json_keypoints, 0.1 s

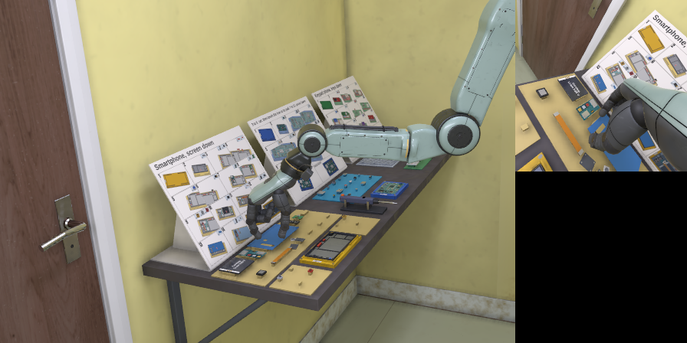R 616 300 58, -1 0 -100, 91 41 -1, 24, tips 19 26 149, 20 86 150, 8 52 89, -13 48 79. Base. Camera -142 1501 649, 52 -80 -29, -85 -52 -9
{"arm": {"points": [617.1, 300.4, 177.5, 595.8, 291.3, 57.7, 635.9, 309.5, 57.3], "thumb": [19.3, 25.9, 148.7], "index": [19.7, 86.1, 150.0], "middle": [8.1, 52.1, 89.2], "ring": [-13.3, 48.4, 79.5]}, "base": [0.0, 0.0, 0.000]}

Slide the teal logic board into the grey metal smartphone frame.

{"arm": {"points": [629.7, 319.3, 176.4, 608.5, 312.6, 56.4, 651.0, 324.7, 56.4], "thumb": [19.2, 26.2, 148.7], "index": [19.6, 86.2, 149.9], "middle": [8.0, 52.3, 88.7], "ring": [-13.3, 48.3, 79.0]}, "base": [-0.2, 0.0, 0.000]}
